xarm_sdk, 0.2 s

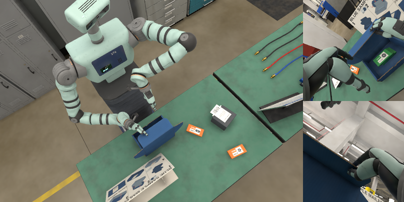R 457 -53 245, 91 31 -28, 30 0 95, 0, tips 13 36 103, 14 45 105, 5 38 53. L 342 68 312, -7 5 -100, -100 0 7, 54, tips 13 6 105, 13 -84 105, 5 -37 62. Base. Camera 796 -105 1320, -41 16 -90, 55 83 -11
right.set_servo_cartesian([457.0, -52.7, 245.2, 106.6, -5.1, 107.1])
right.set_gripper_position(0)
right.move_thumb(12.9, 35.9, 102.6)
right.move_index(14.3, 44.8, 105.1)
right.move_middle(5.3, 38.1, 53.1)
left.set_servo_cartesian([341.5, 67.7, 311.6, 176.0, 3.0, -90.2])
left.set_gripper_position(571)
left.move_thumb(13.0, 6.0, 104.6)
left.move_index(12.8, -84.2, 105.3)
left.move_middle(5.3, -37.1, 62.3)
base.move(0.0, 0.0, 0.0)

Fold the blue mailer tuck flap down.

right.set_servo_cartesian([455.6, -53.5, 229.7, 99.9, -3.2, 108.1])
right.move_thumb(17.0, 60.7, 89.5)
right.move_index(19.9, 17.0, 87.8)
right.move_middle(5.3, 38.0, 53.4)
left.set_servo_cartesian([342.6, 67.1, 311.2, 175.9, 3.1, -90.2])
left.set_gripper_position(566)
left.move_thumb(13.1, 6.1, 104.7)
left.move_middle(5.3, -37.1, 62.4)
base.move(0.1, 0.0, 0.0)
